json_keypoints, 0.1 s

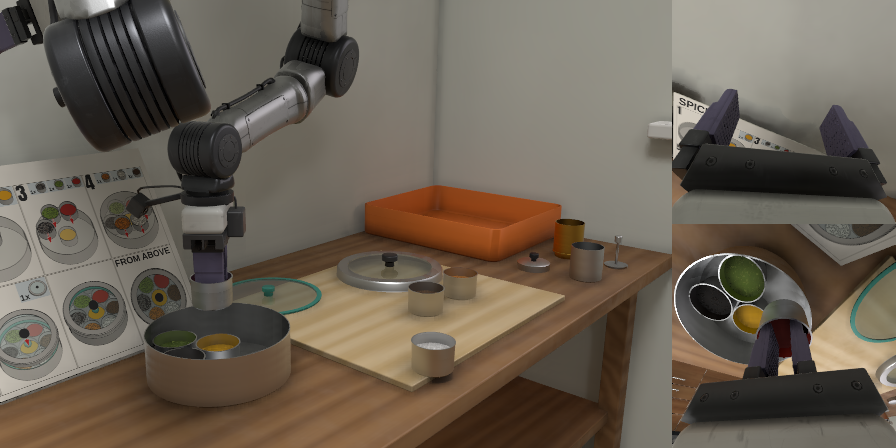R 101 -45 119, 0 0 -100, 62 -79 0, 17. L 281 80 441, 95 15 -27, 18 -97 12, 94. Base. Camera -601 572 429, 60 -76 -25, -79 -62 0
{"right": {"points": [100.7, -44.1, 238.9, 89.3, -29.9, 118.9, 112.4, -59.1, 119.0]}, "left": {"points": [166.6, 62.5, 473.6, 291.2, 24.4, 447.7, 270.1, 135.5, 433.7]}, "base": [0.0, 0.0, 0.000]}

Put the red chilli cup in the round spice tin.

{"right": {"points": [102.5, -41.2, 238.1, 91.0, -25.9, 118.1, 115.2, -56.5, 118.2]}, "left": {"points": [166.7, 62.1, 473.7, 291.2, 23.8, 447.8, 270.2, 135.0, 433.7]}}
